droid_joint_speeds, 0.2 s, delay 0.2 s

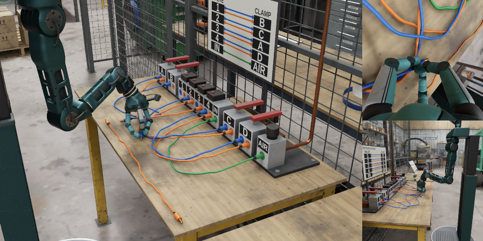R joints -26 -3 117 -26 -87 167, 379 16 843, -3 -55 -84, -91 -33 25, 14, tips 0 -14 150, -10 -6 133, -17 10 152. Torso joints 687. Base. Camera -86 -1374 1605, 37 82 -44, 91 -42 -2

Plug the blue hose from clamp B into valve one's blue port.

[0.00, 0.00, 0.00, 0.00, 0.00, 0.00, 0.95, 0.000, 0.153, -0.026, 0.009, 0.001, 0.012, 0.043, -0.025, -0.003, 0.000, 0.000, 0.000, 0.00]
